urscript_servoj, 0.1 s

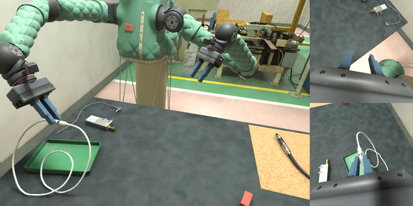R joints 101 1 -118 42 -25 56 -74, 1044 191 182, 5 66 -75, 99 5 11, 12. L joints -7 61 31 128 -93 89 -13, 569 509 189, 44 -38 -81, -65 -76 0, 45. Torso joints 608. Camera 1392 646 534, -80 -32 -51, -38 92 2
servoj([1.7541, 0.0158, -2.0602, 0.7417, -0.4347, 0.9725, -1.2920]) # right
rq_move(227) # right
servoj([-0.1203, 1.0668, 0.5331, 2.2374, -1.6229, 1.5547, -0.2282]) # left
rq_move(150) # left
set_torso([0.608])

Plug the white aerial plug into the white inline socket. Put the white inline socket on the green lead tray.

servoj([1.7304, 0.0203, -2.1197, 0.7614, -0.4211, 0.9036, -1.1963]) # right
rq_move(255) # right
servoj([-0.1212, 1.0660, 0.5342, 2.2377, -1.6229, 1.5552, -0.2287]) # left
